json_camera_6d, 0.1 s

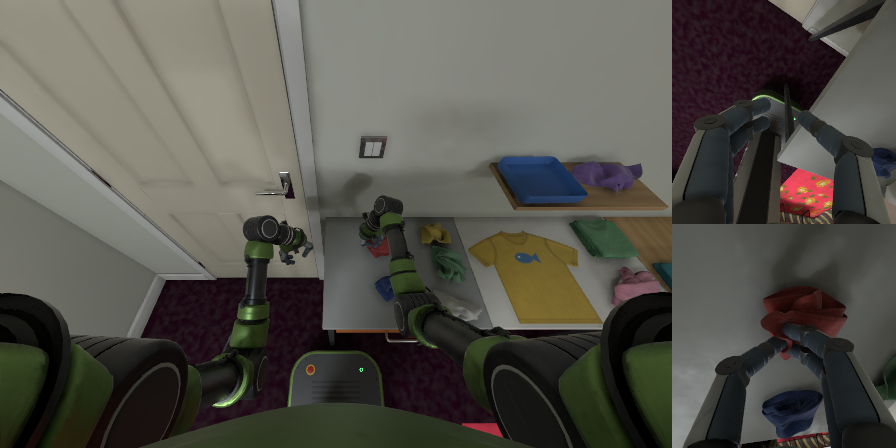R 152 84 945, 18 51 84, 93 -36 1, 0, tips 0 -5 145, 12 7 146, -12 7 146. L -138 119 813, 0 57 82, 92 -31 21, 30, tips 0 24 145, 12 -23 147, -12 -23 146. Base. Head 0 55. Camera 1668, 0 -57 -82
{"right": {"position": [0.152, 0.084, 0.945], "rotation": [-0.307, -0.782, 0.542, 0.934, -0.358, 0.012], "gripper": 0.000, "thumb": [0.000, -0.005, 0.145], "index": [0.012, 0.007, 0.146], "middle": [-0.012, 0.007, 0.146]}, "left": {"position": [-0.138, 0.119, 0.813], "rotation": [-0.381, -0.761, 0.525, 0.925, -0.314, 0.215], "gripper": 0.030, "thumb": [0.000, 0.024, 0.145], "index": [0.012, -0.023, 0.147], "middle": [-0.012, -0.023, 0.146]}, "base": [0.000, 0.000, 0.000], "head": [-0.001, 0.959]}

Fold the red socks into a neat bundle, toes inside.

{"right": {"position": [0.152, 0.082, 0.950], "rotation": [-0.286, -0.786, 0.548, 0.943, -0.332, 0.017], "gripper": 0.000, "thumb": [0.000, 0.024, 0.125], "index": [0.012, -0.017, 0.133], "middle": [-0.012, -0.018, 0.132]}, "left": {"position": [-0.138, 0.118, 0.813], "rotation": [-0.381, -0.761, 0.525, 0.925, -0.314, 0.216], "gripper": 0.030, "thumb": [0.000, 0.024, 0.145], "index": [0.012, -0.023, 0.146], "middle": [-0.012, -0.023, 0.146]}, "base": [0.000, 0.000, 0.000], "head": [-0.002, 0.959]}
